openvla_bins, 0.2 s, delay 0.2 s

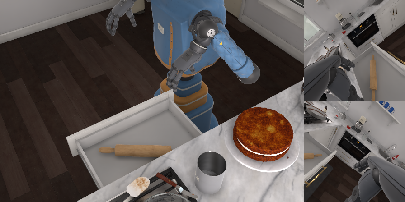R -133 -340 1484, 1 69 73, -85 38 -35, 96, tips 17 -13 122, 29 106 123, 6 107 125, -18 107 121. L 119 -93 1277, 6 66 75, 83 -45 33, 96, tips 17 13 122, 29 -106 123, 6 -107 125, -18 -107 121. Camera 1291, -2 -69 -73

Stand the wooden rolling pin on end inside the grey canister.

128 127 128 128 128 128 255 128 128 128 128 128 128 128 128 128 128 128 128 111 147 138 129 111 115 244 128 125 129 128 129 128 128 128 128 128 130 128
